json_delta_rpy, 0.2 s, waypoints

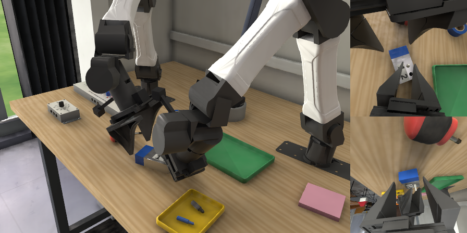R 356 -36 41, -13 54 -83, -98 -21 1, 68. L 333 25 46, -15 -62 -77, -96 26 -2, 26. Camera 783 451 445, -67 -58 -46, -66 75 2

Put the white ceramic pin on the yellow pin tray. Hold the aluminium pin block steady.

{"right": {"position": {"x": -3.2, "y": 4.1, "z": -14.2}, "rotation": {"roll": -0.3, "pitch": -0.1, "yaw": 1.1}}, "left": {"position": {"x": -2.4, "y": -2.9, "z": -7.2}, "rotation": {"roll": 0.1, "pitch": 1.3, "yaw": 0.4}}}
